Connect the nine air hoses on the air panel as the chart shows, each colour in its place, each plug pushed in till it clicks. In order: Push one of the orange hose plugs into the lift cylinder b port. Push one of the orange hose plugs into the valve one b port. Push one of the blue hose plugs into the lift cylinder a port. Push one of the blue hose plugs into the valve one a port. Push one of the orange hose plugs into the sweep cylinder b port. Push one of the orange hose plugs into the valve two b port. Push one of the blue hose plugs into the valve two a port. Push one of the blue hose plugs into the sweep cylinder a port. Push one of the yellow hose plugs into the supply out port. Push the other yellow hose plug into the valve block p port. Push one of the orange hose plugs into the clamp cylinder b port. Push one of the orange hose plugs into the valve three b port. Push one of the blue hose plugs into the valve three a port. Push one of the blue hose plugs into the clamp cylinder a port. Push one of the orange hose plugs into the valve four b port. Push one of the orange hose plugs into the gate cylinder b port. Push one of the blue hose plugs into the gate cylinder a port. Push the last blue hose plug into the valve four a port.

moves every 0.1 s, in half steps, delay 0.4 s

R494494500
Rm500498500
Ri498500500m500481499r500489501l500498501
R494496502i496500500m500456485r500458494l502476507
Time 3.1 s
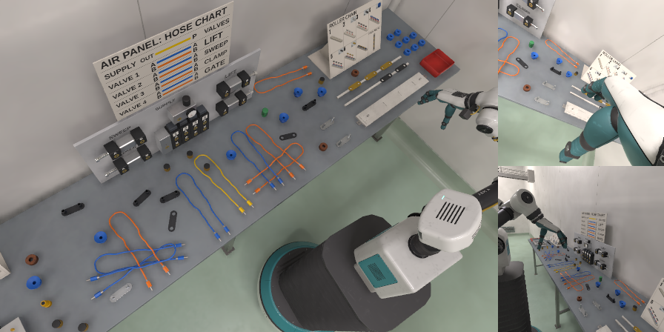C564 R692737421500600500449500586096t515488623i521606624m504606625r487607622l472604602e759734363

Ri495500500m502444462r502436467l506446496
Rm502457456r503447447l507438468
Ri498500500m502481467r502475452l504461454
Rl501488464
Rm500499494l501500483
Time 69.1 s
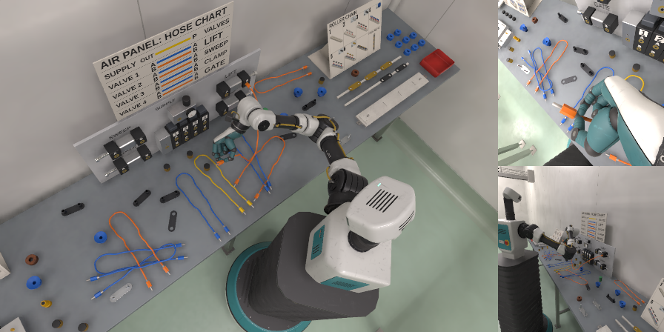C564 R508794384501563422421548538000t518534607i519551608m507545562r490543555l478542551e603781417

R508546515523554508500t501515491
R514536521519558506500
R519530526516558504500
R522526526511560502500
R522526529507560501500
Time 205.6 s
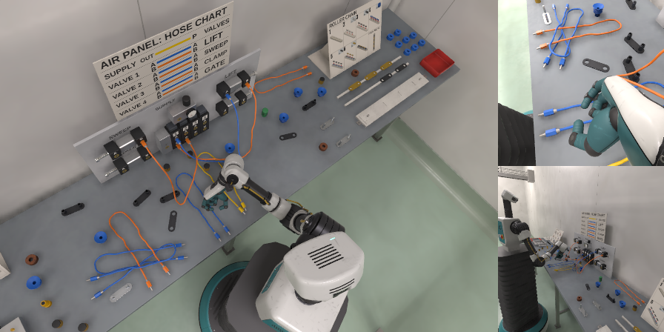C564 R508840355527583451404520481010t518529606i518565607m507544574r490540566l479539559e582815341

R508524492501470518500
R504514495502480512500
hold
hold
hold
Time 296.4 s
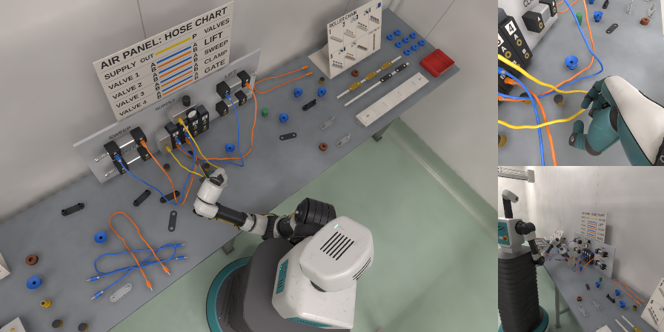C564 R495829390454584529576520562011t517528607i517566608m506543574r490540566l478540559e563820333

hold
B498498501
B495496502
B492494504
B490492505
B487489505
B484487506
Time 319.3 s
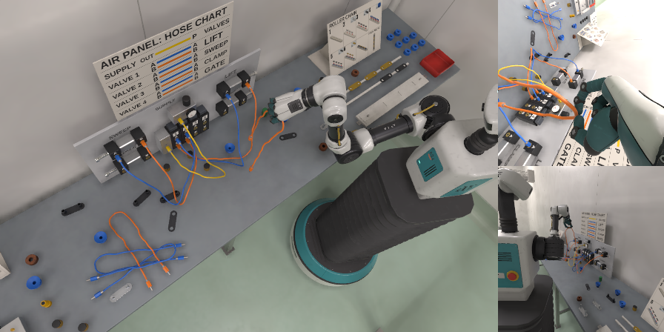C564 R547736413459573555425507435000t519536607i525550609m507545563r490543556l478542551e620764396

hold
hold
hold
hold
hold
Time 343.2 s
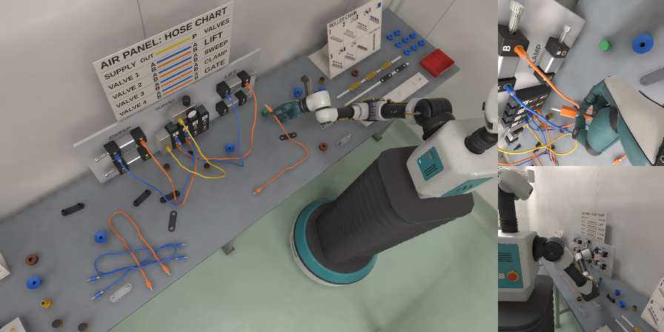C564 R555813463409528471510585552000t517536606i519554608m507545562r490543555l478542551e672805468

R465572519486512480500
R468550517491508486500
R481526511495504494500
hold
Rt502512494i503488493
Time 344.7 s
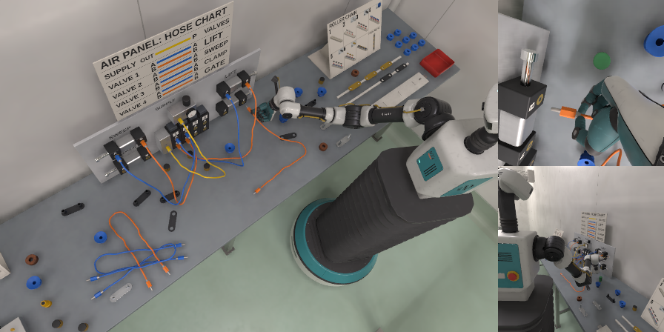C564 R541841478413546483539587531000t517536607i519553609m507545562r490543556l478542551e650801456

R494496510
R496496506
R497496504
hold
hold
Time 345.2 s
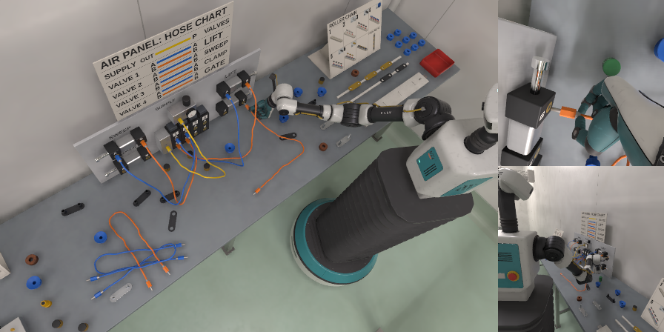C564 R538842482413545483539587531000t517536607i519553609m507545562r490543556l478542551e647799457

R502494499t502509496i502491495
Rt502510495i502490494
Rt502512493i503488492
R499490498t502514492i502487491
R495484498t502515492i502486491
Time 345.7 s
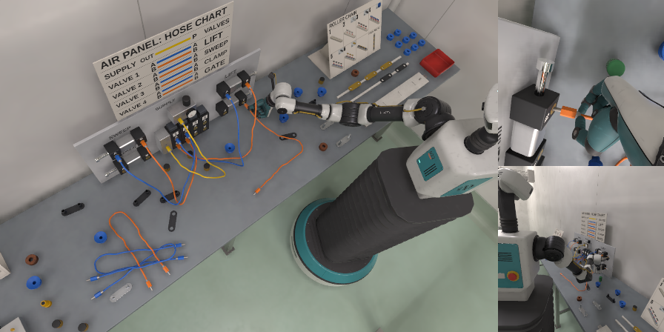C564 R538842483413546483539587531000t517536607i519553609m507545562r490543556l478542551e647798456

R493486499t502515492
R495492503
R494496507
R494494510
R494494510
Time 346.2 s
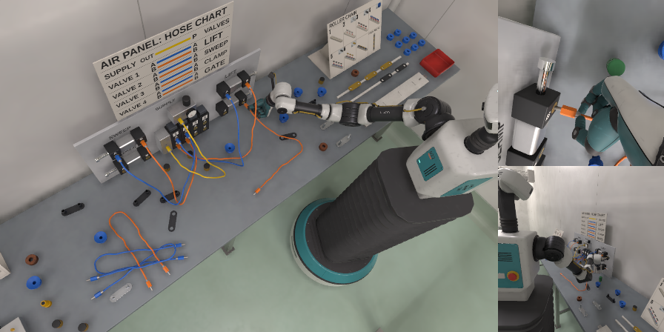C564 R537841483413546483539587531000t517537606i519553608m507545562r490543556l478542551e646798456

R492494511500500500500
R492494511
R492494511
R494496510
hold
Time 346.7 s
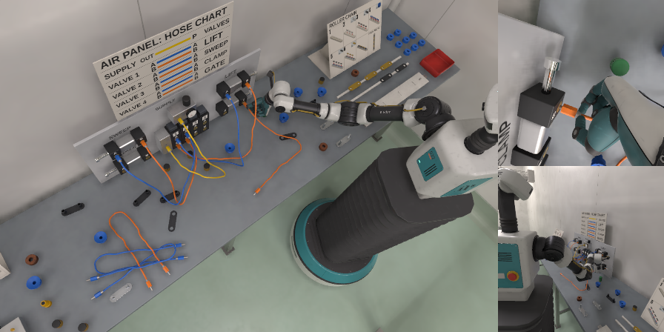C564 R536841484413546483539587531000t517537606i519553608m507545562r490543556l478542551e643796456

R501494502
R504494498
R505496496
R506496493
hold
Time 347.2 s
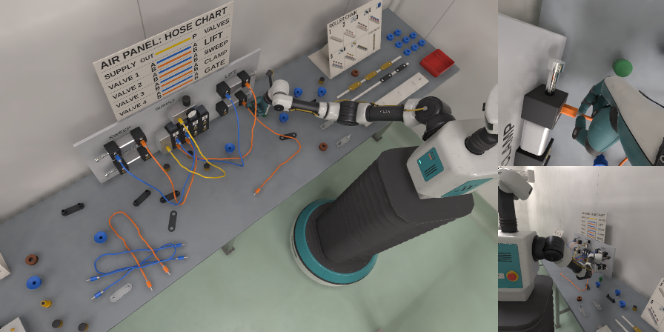C564 R535841485413546483539587531000t517537606i519553608m507545562r490543556l478542551e642795456

Rt502513493i503488492
Rt502509496i502492495
Rt501507496i501493496
Rt501509496i501492495
Rt501507496
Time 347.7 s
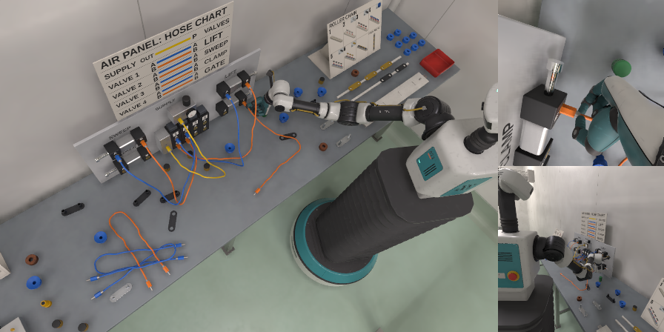C564 R535841485413546483539587531000t517537607i519553608m507545562r490543556l478542551e644796456

Rt501506497i501494497m500500501r500500501l500499501
Rt501500499i500501498m500499505r500499502l501498502
Rt500495501i499509499m500500506r500498505l501499505
Rt500493500i499511499m500499507r500497508l501498505
Rt500493500i499511500r500498507
Rt500496500i499505501l500500502
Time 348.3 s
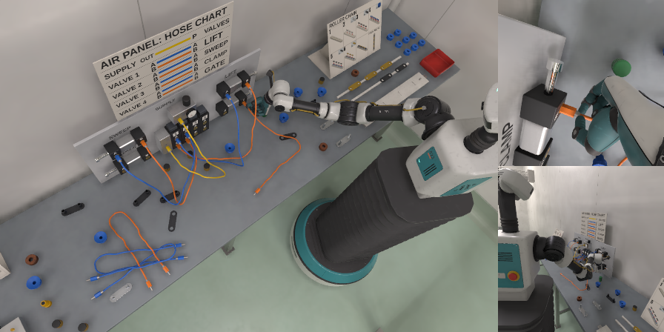C564 R535841485413546483539587531000t517536607i519553608m507545563r490543556l478542551e644796456

Rm500500505r500500502l500500502
Rr500500502
R511490499l500500502
R527482501t500500499
R550476494502498499500l500500501
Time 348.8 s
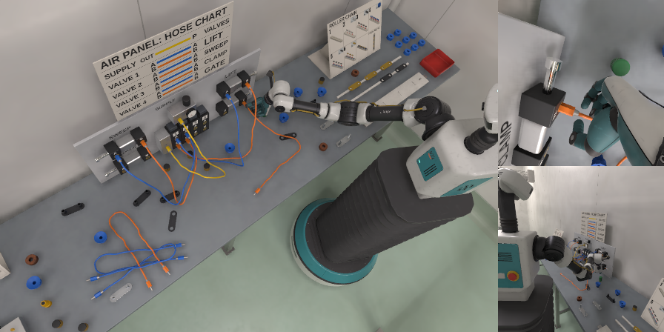C564 R536841484413546483539587531011t518529607i517566608m507544570r490540565l478540557e644796456

R569472478506494499500
R589472458513484499500
R603470441522472499500
R610468428528464498500
R613466420530458499500
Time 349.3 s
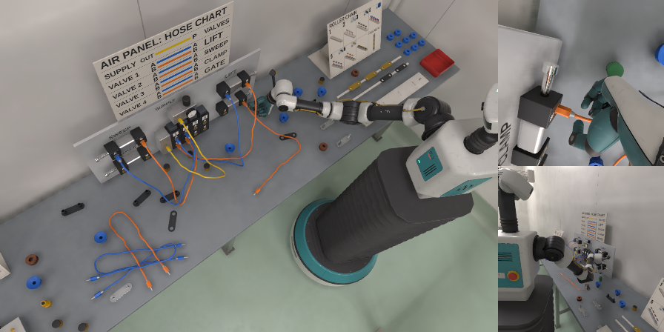C564 R541838484413546483540586532011t518529606i517566608m507544575r490540566l478540559e653800462

R611468417528458498500
R609470418524460500500
R598472425520464500500
R585476436515468499500
R560482454511476499500
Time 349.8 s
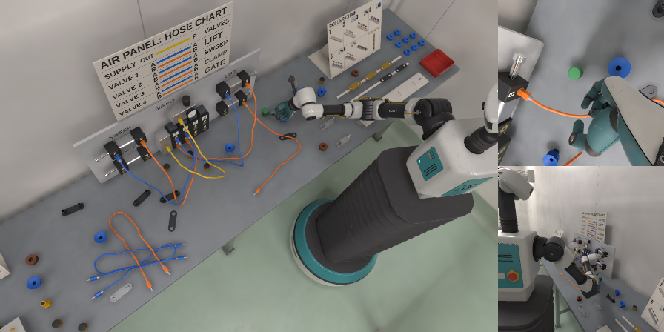C564 R569831467420552470528576559011t518529606i517565608m507544575r490540566l478540559e678804472

R532490474
Ri500500499
hold
R496498497
hold
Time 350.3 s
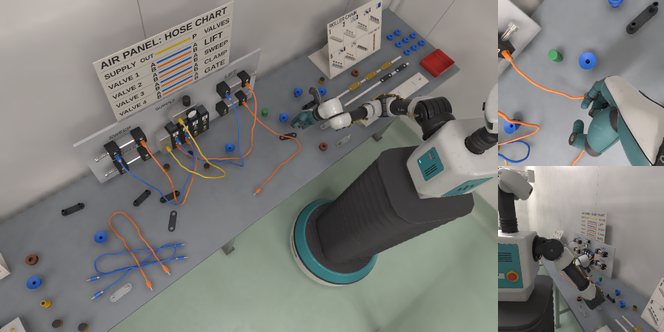C564 R587826454428556460513568572011t518529606i517565608m507544575r490540566l478540559e693803476

hold
R498498496
R496498495
hold
hold
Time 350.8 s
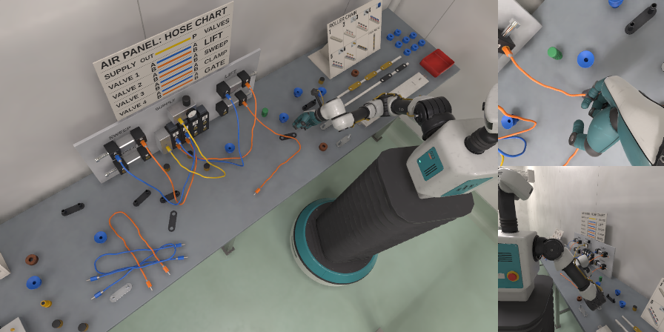C564 R587826454428557460513568572011t518529606i517566607m507544575r490540566l478540559e693802476

hold
hold
B503503497
B509508492
B516514486
B522519481
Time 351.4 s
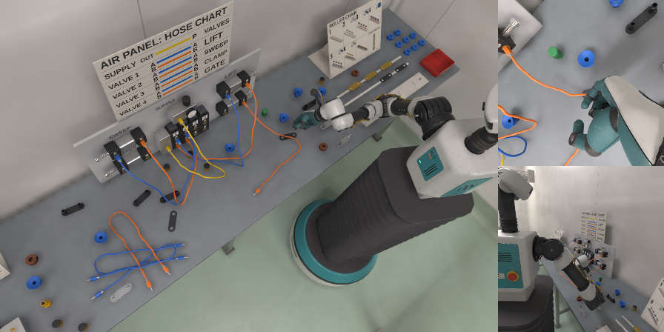C564 R587826454428557460513568572011t518529606i517566607m507544575r490540566l478540559e692803475

R493500490502500499500 B528524476
B535529471
B540534466
B544537462
B548540459
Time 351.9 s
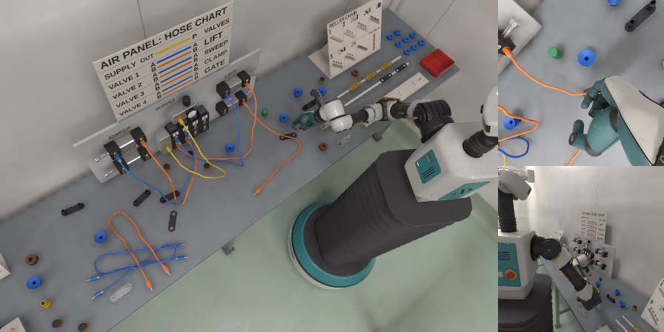C564 R584826451426556464517568571011t518529606i517566607m507544575r490540566l478540559e690804466

B552543455
B554545454
B555545453
B556546453
B556546452
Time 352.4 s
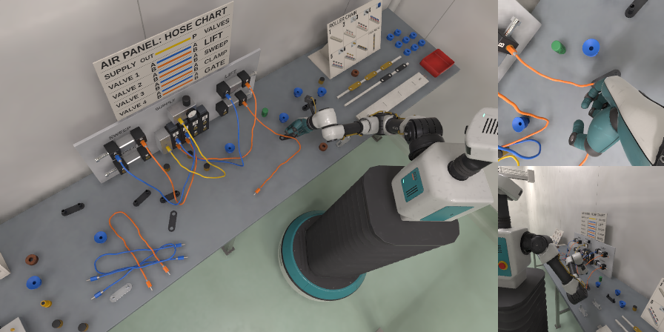C564 R576826446422557473526568569011t518529606i517566607m507544575r490540566l478540559e682804445

B555545453
B553543455
B550541458
B546539460
B542535464
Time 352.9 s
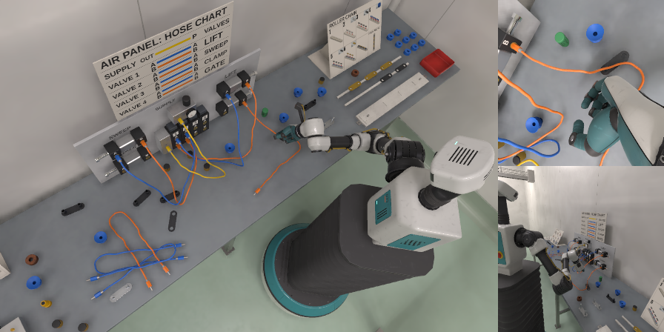C564 R562826438418557488538568563011t518529606i517566607m507544575r490540566l478540559e668803421

B537531468
B532527473
B525522478
B518516484
B512510490
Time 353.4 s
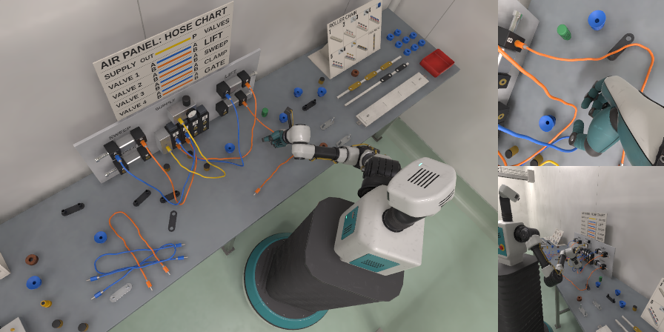C564 R552827435418557499546568557011t518529606i517566607m507544575r490540566l478540559e654803403

B506505495
hold
hold
hold
hold
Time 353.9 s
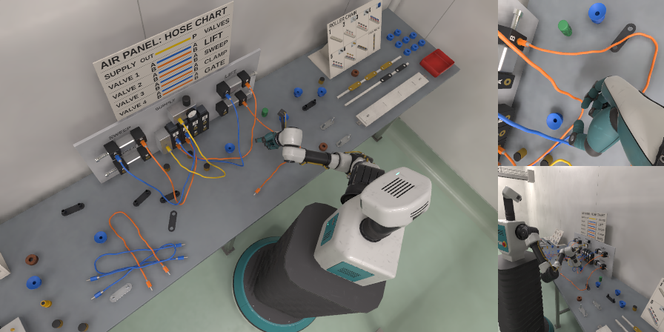C564 R546827434418557504550568554011t518529606i517566607m507544575r490540566l478540559e648803397

hold
hold
hold
hold
R500500488506488499500
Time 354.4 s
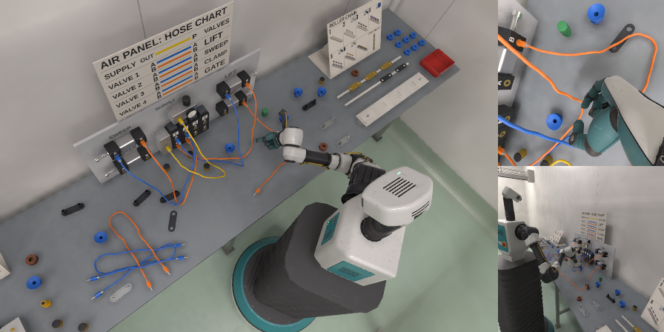C564 R547826435418557504550568554011t518529606i517566607m507544575r490540566l478540559e648804396

R500504478512476496500
R500508467516464494500
R500512460519456493500
R502514453524450492500
R504514450527446491500
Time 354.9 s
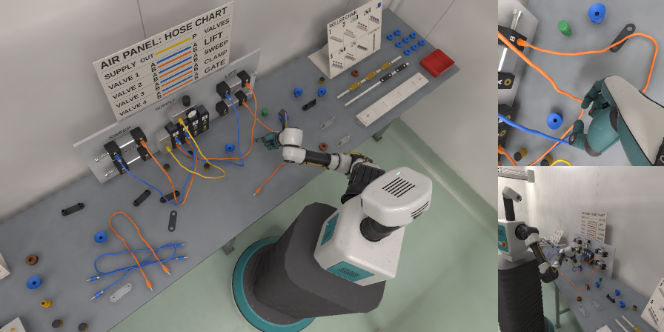C564 R547827433418558500546565560011t518529606i517566607m507544575r490540566l478540559e649804396

R505514448527444491500
R505514448526444493500
R505516448528444494500
R506518449528444494500
R508518451529444492500
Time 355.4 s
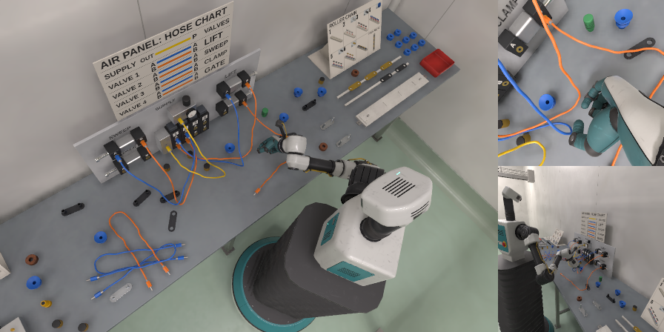C564 R548830423425564482524551583011t518529606i517566607m507544575r490540566l478540559e655806388

R511520450529444492500
R511524450529444495500
R514530449529444495500
R516536453529446495500
R518542457528446494500
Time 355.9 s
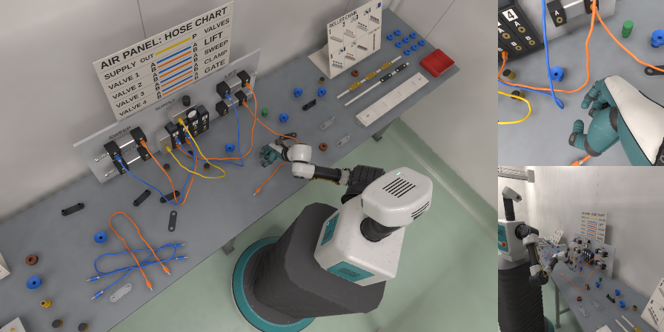C564 R551835411441574467484530594011t518529606i517566607m507544575r490540566l478540559e661806380

R516542465527450496500
R511538472525454497500
R509534479522462500500
R504526486517472499500
R500514493510484499500
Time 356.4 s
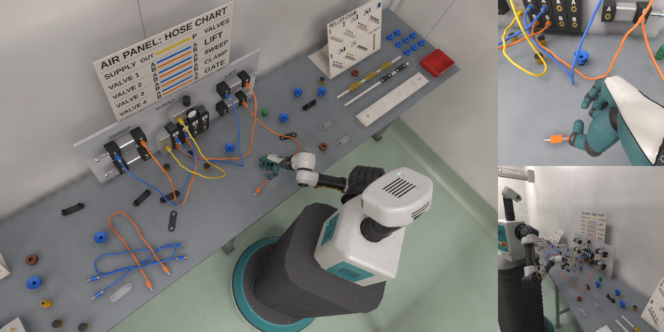C564 R556844400461585463444510582011t518529606i517566607m507544575r490540566l478540559e666806372

R498506496
hold
R498498499500500500500
hold
hold
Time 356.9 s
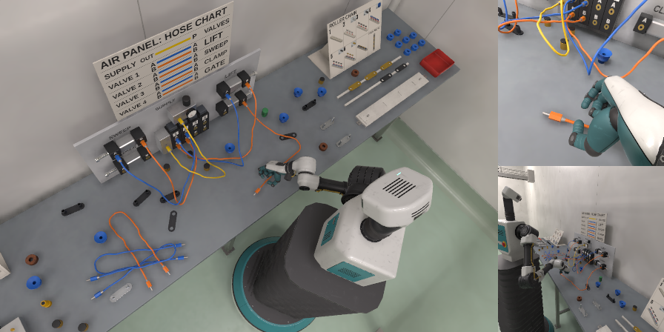C564 R559851396471590467426500567011t518529606i517566607m507544575r490540566l478540559e667806369

R489512491500498500500t500502500i500498500m500500499
R482526484500494500500t500506498i501494498m500500497r500500498l501500499
R475534479500492500500t500503499i500498499m500500499r500500499l501499500
R475536479501492498500t500507498i501494498m500500498r500500497l501500498
R481534485t500498501i500502501m500500502r500500501l500500501
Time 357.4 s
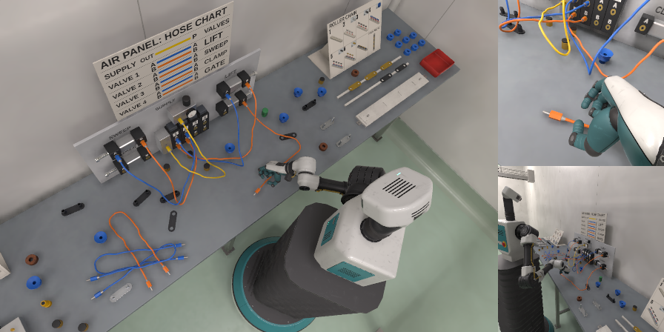C564 R559852396471590467425500566011t518529606i517565607m507544574r490540566l478540559e667807368

R491534492500498500500l500500501
R496528495i499503502
R498520496t500498501
R497510498
hold
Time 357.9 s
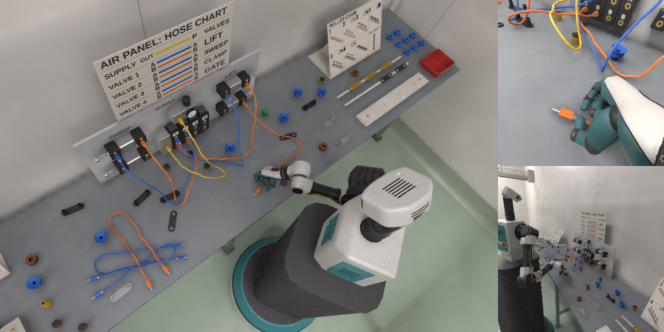C564 R554860392472590466422500563005t518532605i518562607m507544574r490540566l479539559e659812359

hold
Rt500505500i501495500
hold
hold
Ri500495500
